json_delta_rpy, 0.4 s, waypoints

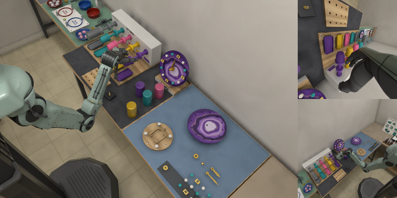R 678 214 204, 87 -9 -49, -11 93 -35, 69, tips 19 12 149, 31 100 150, 8 101 150, -13 48 79. Base. Camera 131 -614 1210, 36 44 -82, 78 -63 1

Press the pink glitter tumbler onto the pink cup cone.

{"arm": {"position": {"x": 39.4, "y": -105.3, "z": -11.1}, "rotation": {"roll": 7.8, "pitch": 19.8, "yaw": -12.1}, "thumb": {"thumb_x": -0.1, "thumb_y": 0.1, "thumb_z": 0.0}, "index": {"index_x": 0.0, "index_y": -0.3, "index_z": 0.0}, "middle": {"middle_x": 0.0, "middle_y": -0.2, "middle_z": 0.0}, "ring": {"ring_x": 0.0, "ring_y": 0.0, "ring_z": -0.5}}, "base": {"forward": 0.2, "left": 0.0, "turn_left": 0.0}}
